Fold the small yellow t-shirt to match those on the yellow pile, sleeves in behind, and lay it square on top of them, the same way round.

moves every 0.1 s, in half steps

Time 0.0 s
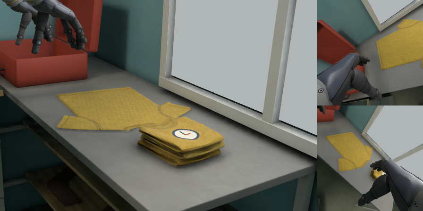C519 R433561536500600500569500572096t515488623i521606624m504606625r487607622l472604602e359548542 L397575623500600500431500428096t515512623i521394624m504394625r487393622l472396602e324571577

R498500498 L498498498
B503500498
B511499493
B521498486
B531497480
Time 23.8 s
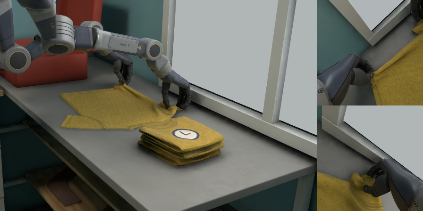C519 R515625624500600500587499549030t514524625i521569625m504570625r487570622l473572609e427560569 L468621669505600503413505451000t516451621i521442626m503448624r488452622l472450609e382588610

hold
R499502496i500501500
Rm500500501
hold
Rt501499501l500499500
Rt501503500i500497500m500499500r500495499l500494500
Rt501508499i500495499m500498499
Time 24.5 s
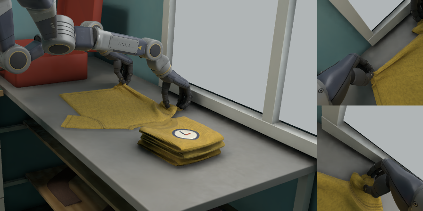C519 R515625623500600500587500549028t515525624i521568625m504569625r487567622l472569609e427560569 L468621669505600503413505451000t516451621i521442626m503448624r488452622l472450609e382588610

Rt501511498i500493499m500497499r500495500
R497502495t500510498i500494499m500497499r500497500l500497500
R495502495r500497500
R495500495t500504499i500497499m500497500r500497500l500497500
R494500497t500503499r500497500
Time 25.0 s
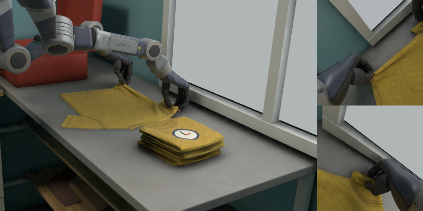C519 R514626623500600500587500549011t516536622i521561624m504565624r487562622l472564609e427560569 L468621669505600503413505451000t516451621i521442626m503448624r488452622l472450609e382588610

R494500497i500498499m500498500l500498500
Rt500502500i500498500m500498500r500498500
R497500495l500499500
R497500495t500502500i500498500l500499500
R495500495t500502500i500498500m500499501r500498500l500498500
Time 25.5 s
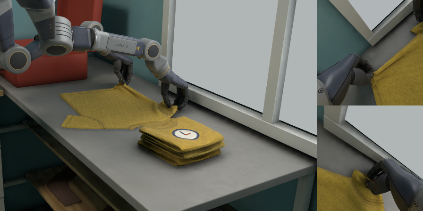C519 R514626623500600500587500549007t516539622i521559624m504562624r487560622l472562609e426560569 L468621669505600503413505451000t516451621i521442626m503448624r488452622l472450609e382588610

R495500495t500502500i500497500
Rt500502500m500499500l500498500
R495500495t500503500i500497500m500498500r500498500l500498500
Rt500503499i500497499l500498500
R496500497t500503499i500496499m500498500r500498500l500498500
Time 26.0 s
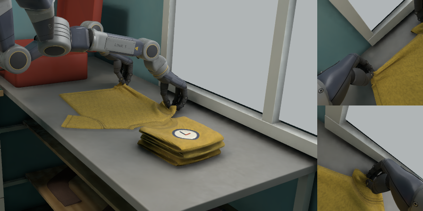C519 R513626622500600500587500549003t516541622i521558624m504560624r487557622l472559609e424561569 L468621669505600503413505451000t516451621i521442626m503448624r488452622l472450609e382588610

Rt500503499m500498500r500498500l500498500
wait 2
Ri499496499m500499500r500499500
Rt500503499
Rl501499500
Ri500496499
Rt501504499r500499500
R498498498m500499500 L498498498
R498494498500500498500
R498486498l500499500 L496498497500500498500
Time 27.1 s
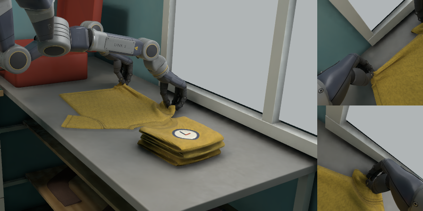C519 R513625622500600500587499549001t516541622i521557625m504557624r487554622l473556609e424561569 L468621669505600503413505451000t516451621i521442626m503448624r488452622l472450609e382588610

R497476495503500496500t500505499i500495499m500499500 L494496497503500496500
R494470497503500494500 L495494495503500496500
R492468497503500494500r500499500 L495494495503500496500
R489464494503500494500t500506498i499494498m500498499r500498500l500499500e477496502 L493496495503500496500
R484460489503500494500e469496501 L493496495503500494500
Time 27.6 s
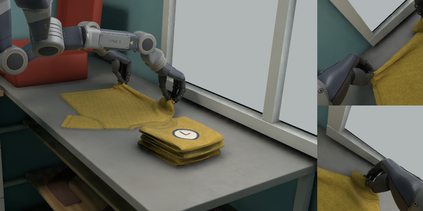C519 R511618621505600503587494549000t516541623i521557625m504557624r487553622l473555609e419561568 L467620668508600505413509451000t516451621i521442626m503448624r488452622l472450609e380588608

R478460486503500494500 L491496494503500494500
R473460483503500492500i500494498m500498500l500499500 L491496494503500494500
R469466482505500493500 L491496492503500494500
R467472480505500493500 L491498492503500494500
R467478478503500494500t501506498 L491498494503500494500
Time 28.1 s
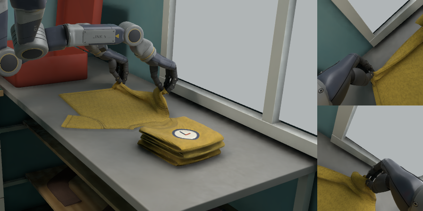C519 R504608618512599507587487548000t515541623i521556625m504556625r487552622l473554609e407564564 L465619667513599507414515452000t516451621i521442626m503448624r488452622l472450609e376589605

R467482478503500494500 L491498494503500494500
R467486480503500494500e464512475 L493498495503500494500
R467488480503500494500e464510475 L493500495503500496500
R469492482503500494500 L495498495503500496500
R472496485 L495498495
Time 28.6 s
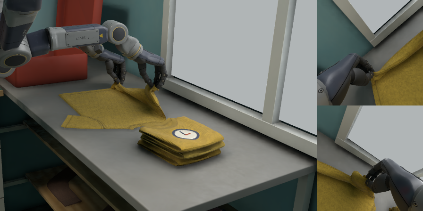C519 R496604613517598510586480548000t515542623i521557625m504556625r487552622l473554609e397568556 L463619666517598510414520452000t516451621i521442626m503448624r488452622l472450609e372590602

R480498488500500498500 L495498495500500498500
R488498490500500498500i500493498 L497498495500500498500
hold
Rr500499500 L500500498
Rl500499500
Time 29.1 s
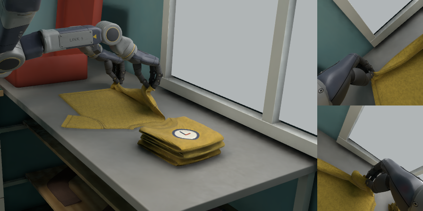C519 R493604611518598510585479548000t516541623i522556626m504556625r487552622l473554609e395569553 L462619666518598510415521452000t516451621i521442626m503448624r488452622l472450609e371590602

hold
hold
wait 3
Re508514487
Re524534470
Re534542459
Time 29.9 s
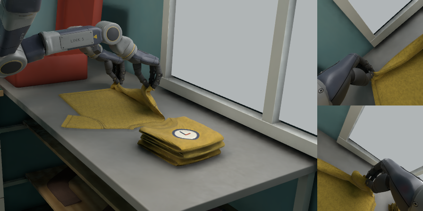C519 R493604611518598510585479548000t516541623i522556626m504556625r487551622l472553609e397572550 L462619666518598510415521452000t516451621i521442626m503448624r488452622l472450609e371590602

Re536540460
Re538536460
Re539532462
Re538526466
R498498498e536522470
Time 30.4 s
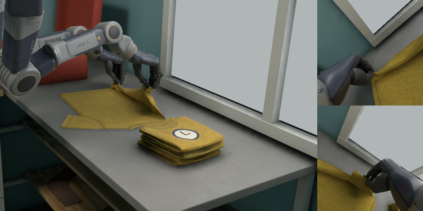C519 R493604611518598510585479548000t516541623i522556626m504556625r487551622l472553609e408582540 L463619666518598510415521452000t516451621i521442626m503448624r488452622l472450609e371590602

Re535518472
Re535516474
Re533512475
Re530510479
Re528508481
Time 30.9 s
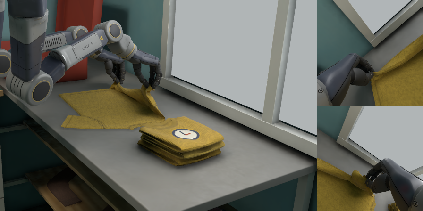C519 R493604611518598510585479548000t516541623i522556626m504556625r487551622l472553609e417586533 L463619666518598510415521452000t516451621i521442626m503448624r488452622l472450609e371590602

R496500497 L498498498
R492500497502500498500 L496498497502500498500
R487502494 L494498497503500496500
R484504489503500496500 L493498495503500496500
R480506486503500494500 L491500494503500494500
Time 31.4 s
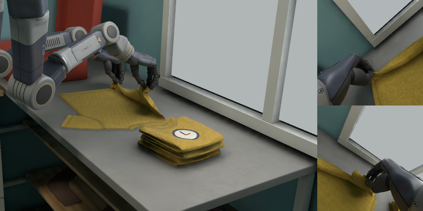C519 R490605610520597511585477547000t516541623i522556626m504556625r487551622l472553609e418587528 L462619666520597511415523452000t516451621i521442626m503448624r488452622l472450609e370590601

R476508486503500494500 L491500494503500494500
R472512485503500494500 L489500494503500494500
R470514485503500492500 L489502492503500492500
R473516483503500492500 L489502494503500492500
R473518483505500493500 L487502494503500492500
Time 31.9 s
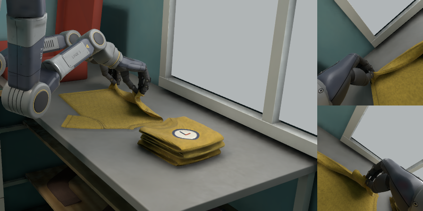C519 R484609606526596514583470546000t516541623i522556626m504556625r487551622l472553609e419589516 L459620664526596514417529453000t516451621i521443626m503448624r488452622l472450609e365589597

R472520485505500493500 L487504494505500493500
R474522485503500492500 L489504492506500491500
R476526486503500492500 L491504492506500491500
R478528488503500492500 L489506494503500492500
R480526488503500494500 L491506494503500494500
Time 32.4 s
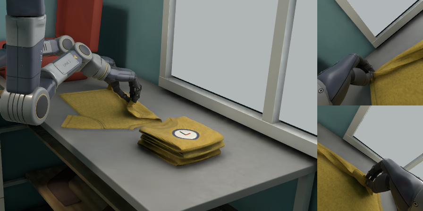C519 R478614603532593518581463545000t516541623i522556626m504556625r487551622l472553609e421589505 L457621663532593518419537455000t516451621i521443626m503448624r488452622l472450609e360589592

R482524489503498494500 L493506495503500494500
R485522491503500494500 L493506495503500494500
R489520494503500496500 L493504495503500494500
R493514495 L494502497
R495510495500500498500 L496502497500500498500
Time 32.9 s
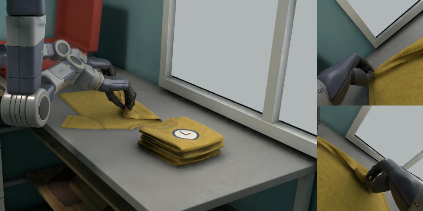C519 R474621601536591521579458544000t516541623i522556626m504556625r487551622l472553609e423589500 L456623662537591521421542456000t516451621i521443626m503448624r488452622l472450609e358588590

hold
R498500500
L498498500
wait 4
R498500500
hold
hold
R502496500
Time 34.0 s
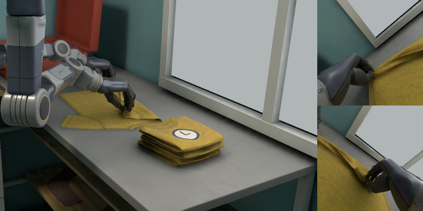C519 R474622601537591521579458544000t516541623i522556626m504556625r487551622l472553609e423589499 L455623662537591520421542456000t516451621i521443626m503448624r488452622l472450609e357588590

R504492501 L500498500
R508490503 L502498500
R509488506 L504496501
R511490506 L504496501
R515492507 L504498501
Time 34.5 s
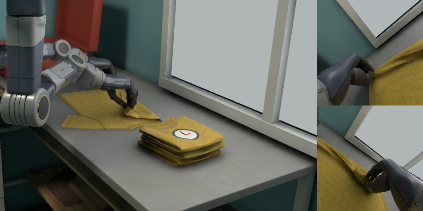C519 R476619602537591521579458544000t516541623i522556626m504556625r487551622l472553609e422589502 L456622662537591521421542456000t516451621i521443626m503448624r488452622l472450609e358588591

R515498507 L504500501
R513504506 L504500501
R513508506 L504500501
R511508504 L502502500
R508508503 L502502500
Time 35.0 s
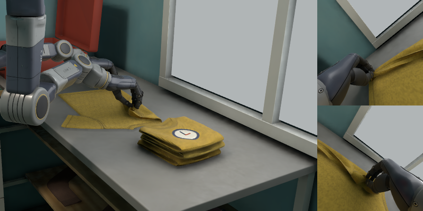C519 R480620604537591521579458544000t516541623i522556626m504556625r487551622l472553609e421589505 L457623663537591520421542456000t516451621i521443626m503448624r488452622l472450609e359589591

R504506501
R502502500
hold
hold
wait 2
R500496498
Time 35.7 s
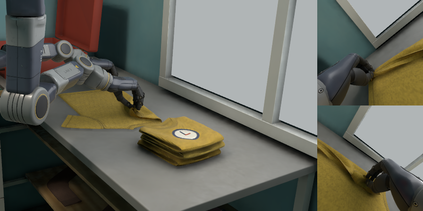C519 R481621605537591521579458544000t516541623i522556626m504556625r487551622l472553609e421589506 L458623663537591520421542456000t516451621i521443626m503448624r488452622l472450609e359589592

R500490498
R502484500500500502500
R506480503499500504500
R509474504497500506500
R511470504495500507500
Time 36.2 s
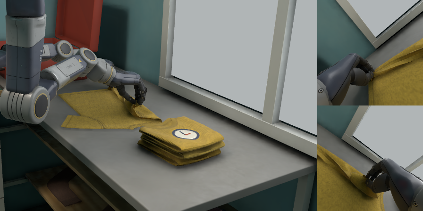C519 R483616605534592519580461545000t516541623i522556626m504556625r487551622l472553609e420590508 L458623663537591520421542456000t516451621i521443626m503448624r488452622l472450609e359589592

R515470507497500508500
R519472509497500508500
R522476512495500507500
R524480514495500507500
R530482515496500509500
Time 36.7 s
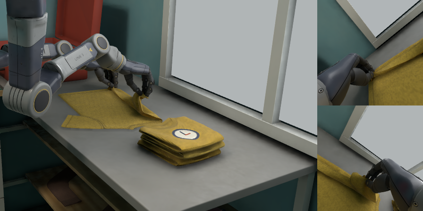C519 R488610609526595515583470547000t516541623i522556626m504555625r487551622l472553609e419589519 L458623663537591520421542456000t516451621i521443626m503448624r488452622l472450609e359589592

R535484518496500509500
R535488520496500509500
R535492520495500507500
R531498518495500507500
R528504515497500508500
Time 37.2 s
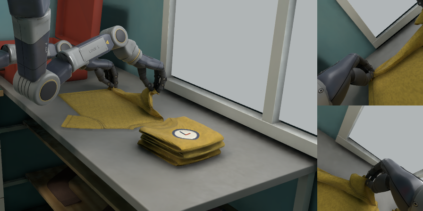C519 R497609615518598510585479548000t516541623i522556626m504555625r487551622l472553609e421585534 L458623663537591520421542456000t516451621i521443626m503448624r488452622l472450609e359589592

R524510512497500508500
R522514512497500506500
R518514511497500504500
R513512508499500504500e504490523
R509510504499500504500
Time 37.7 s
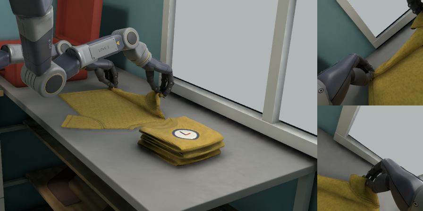C519 R502612618513599508586485549000t516541623i522556626m504555625r487551622l472553609e423582542 L458623663537591520421542456000t516451621i521443626m503448624r488452622l472450609e359589592

R504506503
R502502498
hold
hold
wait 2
R502500500
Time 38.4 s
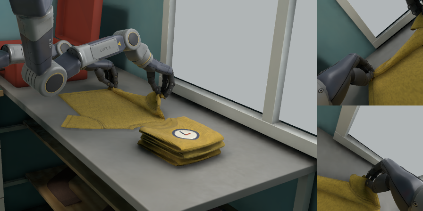C519 R503613618512599507586486549000t516541623i522556626m504555625r487551622l472553609e424582543 L458623663537591520421542456000t516451621i521443626m503448624r488452622l472450609e359589592

R506500503500500502500
R509502506497500504500
R513504506497500504500
R517506509497500504500
R519506509499500504500
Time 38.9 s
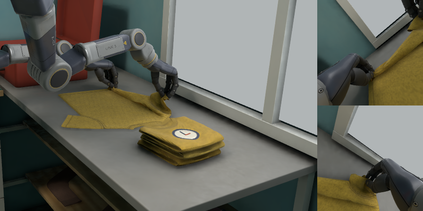C519 R506614620510599505587489549000t516541623i522556626m504555625r487551622l472553609e426579547 L458623663537591520421542456000t516451621i521443626m503448624r488452622l472450609e359589592

R519510509499500504500
R517512507497500504500
R515510507497500504500
R511510506497500504500
R508508503
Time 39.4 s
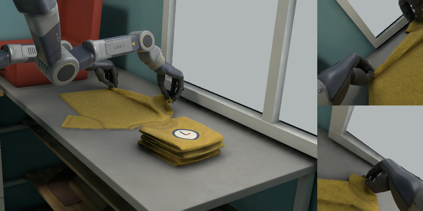C519 R511618623505600503587494549000t516541623i522556625m504555625r487551622l472553609e430576552 L458623663537591520421542456000t516451621i521443626m503448624r488452622l472450609e359589592

R504506501500500502500
R502502498
hold
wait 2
R496498497
R494494497
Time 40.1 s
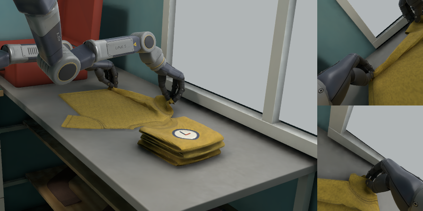C519 R511619623505600503587494549000t516541623i522556625m504555625r487551622l472553609e431576552 L458623663537591520421542456000t516451621i521443626m503448624r488452622l472450609e359589592

R493490495 L498498500500500502500
R491488492500500498500
R487486492 L500498498500500502500
R483482491502500498500 L500498498499500504500
R480482488502500498500 L500498498497500504500
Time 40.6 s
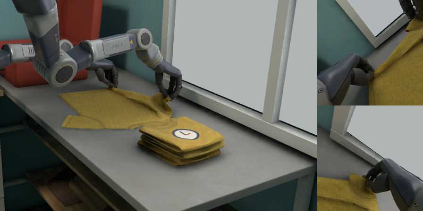C519 R508615621506600504587493549000t516541623i522556625m504555625r487551622l472553609e429577550 L458623663535592520420540455000t516451621i521443626m503448624r488452622l472450609e360589592

R478484486 L500498500497500506500
R474486485500500498500 L500498500497500506500
R473486483501500496500t501507498 L500498498497500506500
R467488480 L498498498497500506500
R465488480502500498500 L498498498497500506500
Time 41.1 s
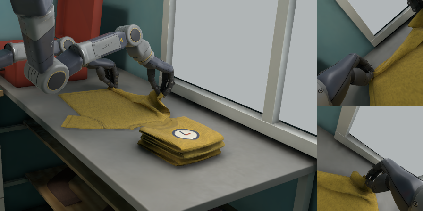C519 R501612617508600504587491549000t516541623i522556626m504555625r487551622l472553609e424581544 L458623663530594517418534454000t516451621i521443626m503448624r488452622l472450609e362589594

R465492480503500496500m500498500 L498498498497500506500
R465496480 L500498498497500506500
R465500480500500498500r500499500 L500498500497500508500
R465504480502500498500t500507498i499493498l500499500 L500498500497500508500
R465510480503500496500 L500498498497500506500
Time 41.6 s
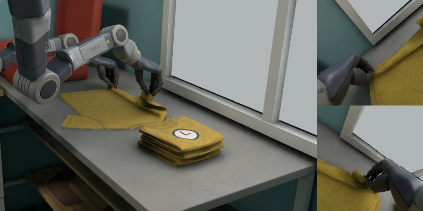C519 R492611612511599506586487549000t516542623i522556626m504555625r487550622l472552609e420585534 L457623663524596513416528453000t516451621i521443626m503448624r488452622l472450609e364589595

R465514482m501498499 L500498498497500506500
R469516482500500498500t501508497i499492497r500499500 L500498498497500506500
R474518485500500498500m500497499 L500498498499500506500
R478518488502500498500 L498500498499500506500
R480520488502500498500 L498498500497500506500
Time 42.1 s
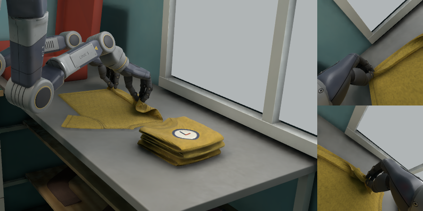C519 R484616608513599508586484548000t515541623i521556626m504554625r487549622l472552609e419588524 L457623663519598511415522453000t516451621i521442626m503448624r488452622l472450609e366590597

R484520489 L500498500
R485520491500500498500 L500498500497500504500
R489518492500500498500
R491514494 L498498498500500502500
R493510495 L498500498500500502500
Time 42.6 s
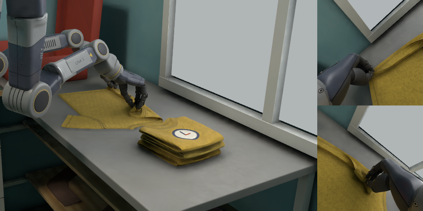C519 R481621606515599508586483548000t515541623i521556626m504554625r487549622l472552609e419589518 L457623663516598509414518452000t516451621i521443626m503448624r488452622l472450609e367590598

L500498498
R498502500
R498500500
hold
hold
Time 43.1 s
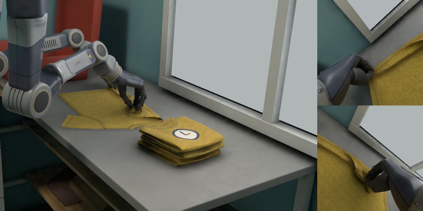C519 R481622606515599508586483548000t515541623i521556626m504554625r487549622l472552609e419589517 L457623663515598509414518452000t516451621i521443626m503448624r488452622l472450609e368590599

R500500498500500498500
Rt500505498i499494498m501500499r500502500l500502500 Lt503479488i498521491m502507496r500497500l500497500
R498498498t500499500i500499499m500502500r500507500l499506500 Lt500498499i499509496m501499499r500492500l500496499
R498498498t500494501i500502499m500504500r500508500l499507500 Lt498512504i498500499m501494501r500489501l501493500
Rt500494501r500508500l500506500 Lt496515504i495498499m500494501r500492500l500492500
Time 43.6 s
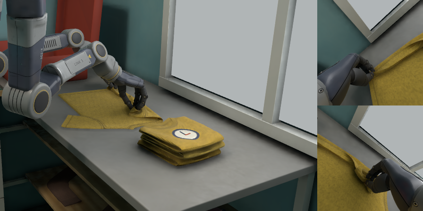C519 R481622606516598509586482548003t515538624i521556625m504557625r487556622l472557609e419589517 L457623663516598509414518452000t516456622i522442626m504444625r488444622l473445609e368590599

Rt500494501i500503500l501505500 Lt498516504i497499499m500495501l499493500
Rt500498500 Ll499496500
Ri500501500 Lt500502500i499499500m500499500r500499500l500498500
Rt500498500i500503500m500503500r500503500l500503500 Lt501501500i500497501m500498500r500496500l500496500
Li500497500r500497500
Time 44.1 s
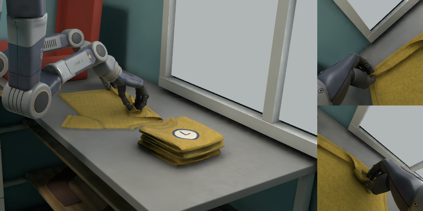C519 R481622606516598508586482548010t515534624i521560625m504559625r487560622l473562609e419589517 L457623663515598509414518452012t515467625i521440626m504440626r488440622l472438609e368590599

R496498497500500502500t500495500i500505500m500505500r500505500l500505500 L496500497500500502500t500503500i500496500m500496500r500496500l500496500
R493500495499500504500m500504500 L494500497497500504500t500503500i500496500m500496500r500496500l500496500
R491500494499500504500t500495500i500504500m500504500r500504500l500504500 L492498497497500504500
R487500494497500506500t500495500i500504500m500504500r500504500l500504500 L491498494497500506500t500504500i500496500m500496500r500495500l500495500
R483500491497500508500t500495500i500504500m500505500r500504500l500504500 L489500492497500508500r500497500l500497500
